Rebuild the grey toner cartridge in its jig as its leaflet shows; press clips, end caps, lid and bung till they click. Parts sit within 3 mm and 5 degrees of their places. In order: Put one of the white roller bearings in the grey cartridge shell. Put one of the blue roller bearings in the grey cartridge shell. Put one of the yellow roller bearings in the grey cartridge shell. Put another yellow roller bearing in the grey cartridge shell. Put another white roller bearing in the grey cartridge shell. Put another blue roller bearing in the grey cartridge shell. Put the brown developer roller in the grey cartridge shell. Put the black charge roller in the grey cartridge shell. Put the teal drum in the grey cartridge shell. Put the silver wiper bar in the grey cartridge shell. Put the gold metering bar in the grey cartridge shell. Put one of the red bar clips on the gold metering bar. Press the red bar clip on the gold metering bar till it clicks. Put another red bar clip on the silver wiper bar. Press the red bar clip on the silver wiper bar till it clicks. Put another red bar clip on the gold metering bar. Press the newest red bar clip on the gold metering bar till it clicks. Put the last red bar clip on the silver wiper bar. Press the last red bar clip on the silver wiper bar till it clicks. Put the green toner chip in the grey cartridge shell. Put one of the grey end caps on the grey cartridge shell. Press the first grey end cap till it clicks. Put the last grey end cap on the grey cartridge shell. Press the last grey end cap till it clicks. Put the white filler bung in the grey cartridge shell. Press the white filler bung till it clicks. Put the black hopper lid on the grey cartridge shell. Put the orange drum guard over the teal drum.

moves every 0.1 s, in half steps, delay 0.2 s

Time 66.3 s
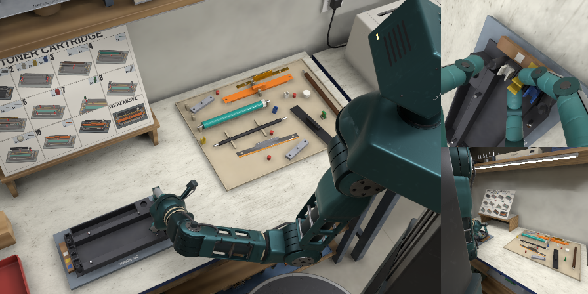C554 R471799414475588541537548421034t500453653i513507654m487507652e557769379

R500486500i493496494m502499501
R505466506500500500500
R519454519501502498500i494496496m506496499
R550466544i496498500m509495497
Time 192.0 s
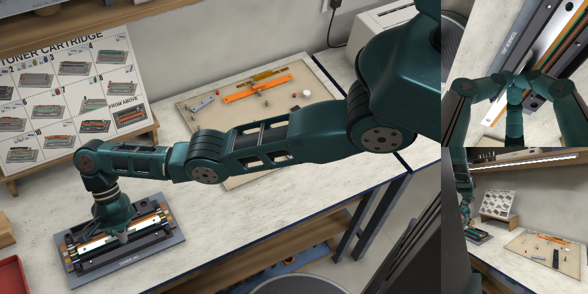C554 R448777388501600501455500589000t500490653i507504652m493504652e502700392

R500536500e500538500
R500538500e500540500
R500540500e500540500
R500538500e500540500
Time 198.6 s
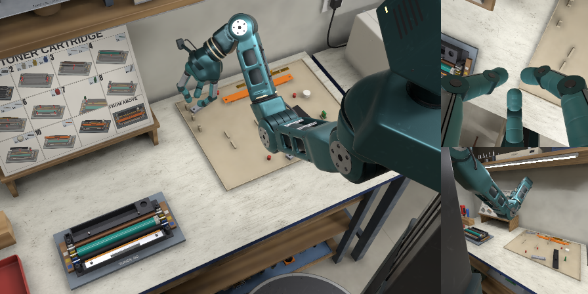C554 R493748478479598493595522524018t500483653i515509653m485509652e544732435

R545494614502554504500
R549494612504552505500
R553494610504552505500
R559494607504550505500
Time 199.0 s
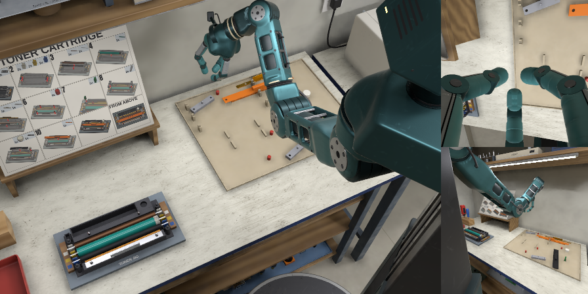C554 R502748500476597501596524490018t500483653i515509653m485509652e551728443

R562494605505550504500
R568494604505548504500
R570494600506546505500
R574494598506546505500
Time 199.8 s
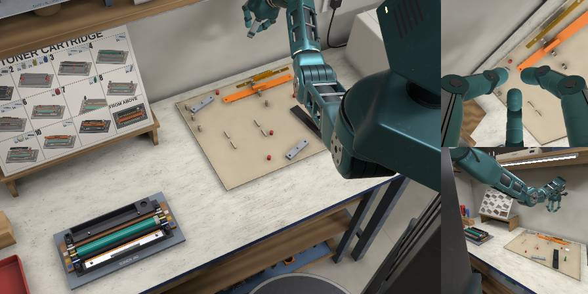C554 R533745544478595522565531430018t500483653i515509653m485509652e563712455

R541512542504522501500
R520510520503514500500
R505506506
hold
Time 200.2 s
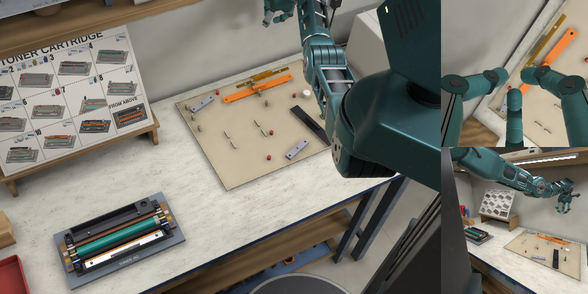C554 R548747558483594529545534417018t500483653i515509653m485509652e568702460

R497500500
hold
hold
R498504499
R498512499e498516499
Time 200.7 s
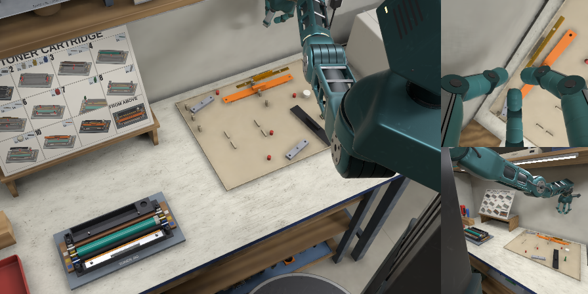C554 R548747558484594530544534417018t500483653i515509653m485509652e568701461

R500524500e500528500
R500534500e500538500
R500542500e500544500
R500552500e501548498
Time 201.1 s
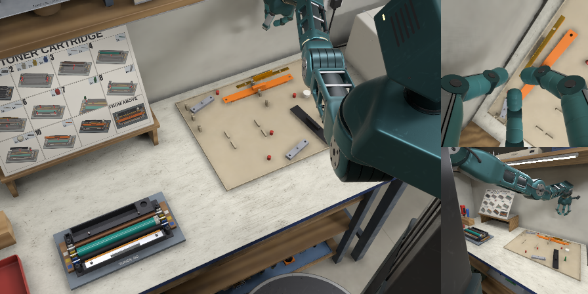C554 R548751558484594530544534417018t500483653i515509653m485509652e567704461

R500558500e500548500
R500554500e500546500
R500548500e500546500
R500546500e500546500
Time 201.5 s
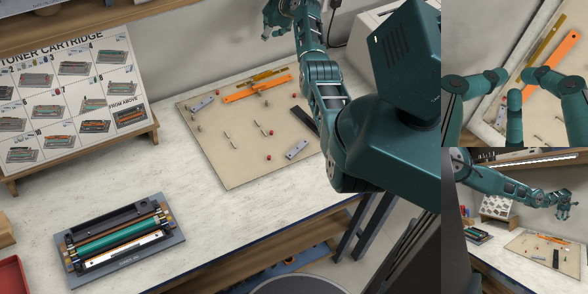C554 R548761558484594530544534417018t500483653i515509653m485509652e567714460

R500546500e500548500
R500546500e500548500
R500544500e500548500
R500546500e500546500
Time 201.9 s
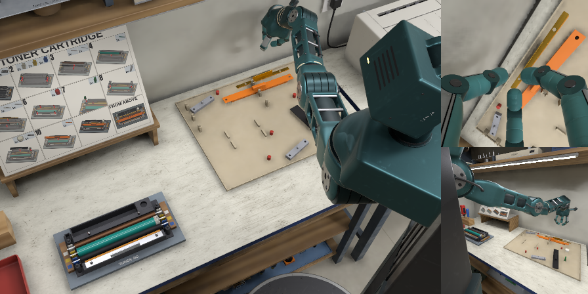C554 R548773558484594530544534417018t500483653i515509653m485509652e567724461

R500546500e500548500
R500546500e500548500
R500546500e500548500
R500546500e500548500
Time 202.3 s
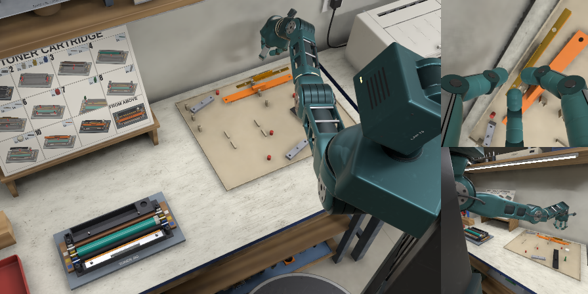C554 R548783558484594530544534417018t500483653i515509653m485509652e567734461

R500544500e500548500
R500544500e500546500
R500544500e500546500
R500538500e500546500
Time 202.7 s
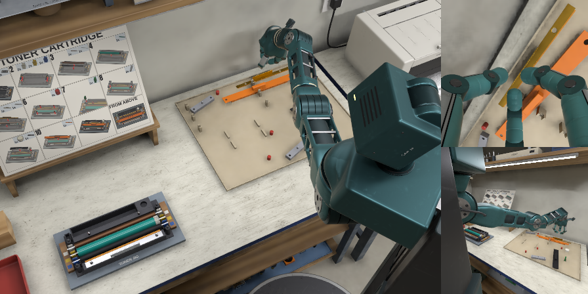C554 R548792558484594530544534417018t500483653i515509653m485509652e568744461

R500528500e500540500
R500516500
hold
hold
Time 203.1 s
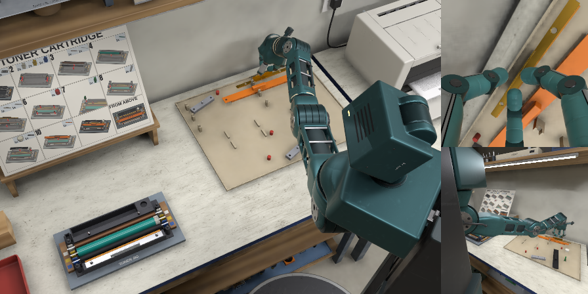C554 R548800558484594530544534417018t500483653i515509653m485509652e568753461

hold
hold
R498504499
R495512496501500498500
R494520495
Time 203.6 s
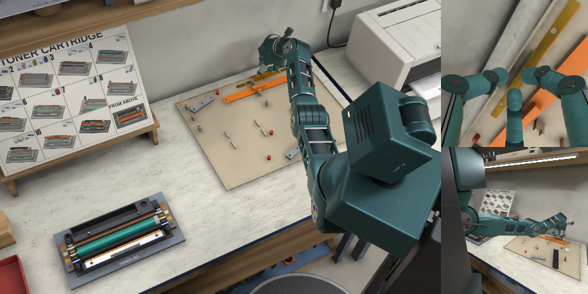C554 R548800558484594530544534417018t500483653i515509653m485509652e568754461

R495528496
R498528499
R500524500
R503516500
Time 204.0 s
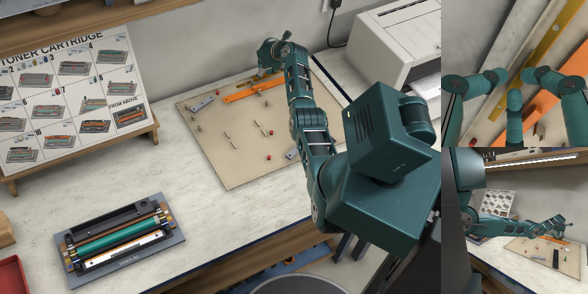C554 R547804558484594530544534417018t500483653i515509653m485509652e567756460

R500508500
R501508498500500500500
Ri502501500m500500501
hold
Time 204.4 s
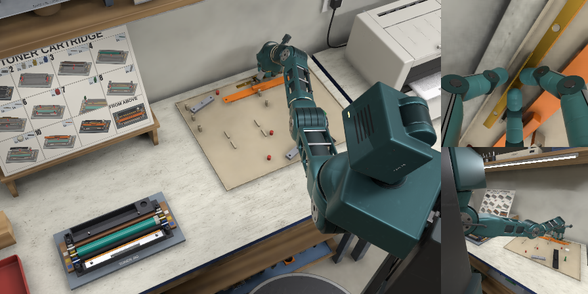C554 R547807558484594531544534417017t500483653i514508652m485509652e567755460

R498506499t500503500i499499501m501499501
Rt500506500i497498501m503498501
R500506500
Rt500506500i496498500m504498500
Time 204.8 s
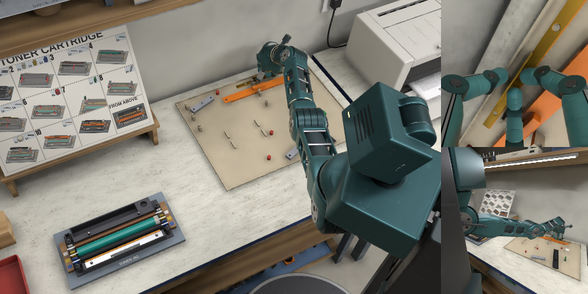C554 R547807558484594531544535417016t500483653i514508652m486508652e567756460

Rt500506500i496498500m504498500
Rt500501500i495497500m504497500
Rt500500499m505497500
Ri494497499m506497499
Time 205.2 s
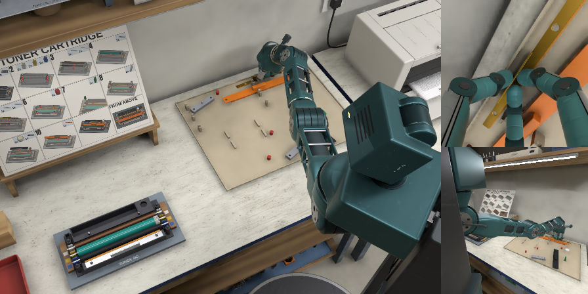C554 R547807558484594531544534417007t500489654i511506653m489506653e567756460

Rt500506498i496498498m503498498
Rt500510496i493496495m506496495
Rt500513494i490494493m510494493
Rt500513494i489494493
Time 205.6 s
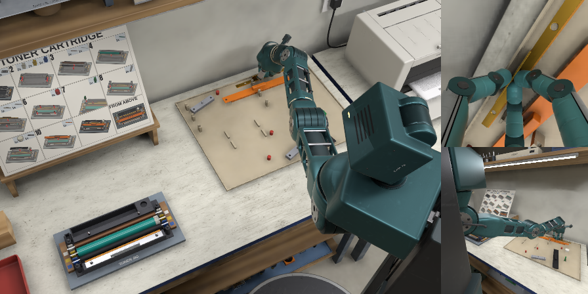C554 R547807558484594531544534417003t500487654i507504653m493504653e567756460

Rm510494494
hold
R498500499
R498488499e501488498
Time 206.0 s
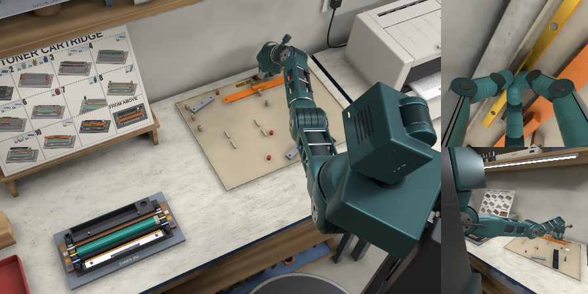C554 R547807558484594531544534417001t500489653i507504652m494504652e567756460

R500474500e500468500
R500456500e500458500
R501448498e501460498
R500448500e500460500
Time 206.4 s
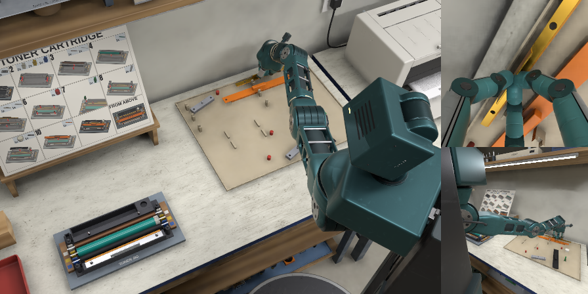C554 R547804558484594530544534417000t500490653i506504652m494504652e567753460

R500458500e500462500
R500462500e500462500
R500460500e500462500
R500460500e500462500
